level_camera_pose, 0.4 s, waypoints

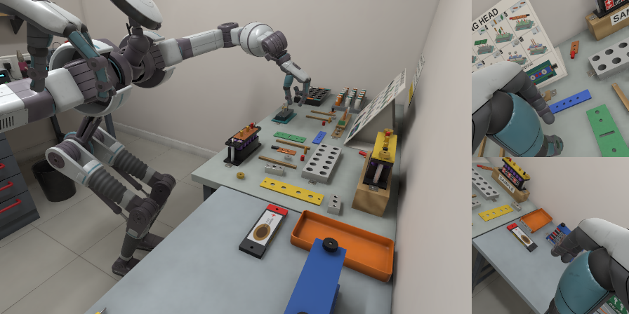R -300 136 498, 1 100 0, 98 -1 -19, 119, tips 21 -14 152, 30 130 154, 6 130 155. L 264 356 1138, 1 100 -3, -93 2 35, 9, tips 22 -37 154, 23 -80 155, 8 -54 92. Base. Camera 1296, 1 49 87, 100 -2 0
R425534375501600500598499481119t500500500i500500500m500500500 L566589534501600497407502535009t500500500i500500500m500500500 B500500500

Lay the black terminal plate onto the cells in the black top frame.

L592589561501600499403502526009
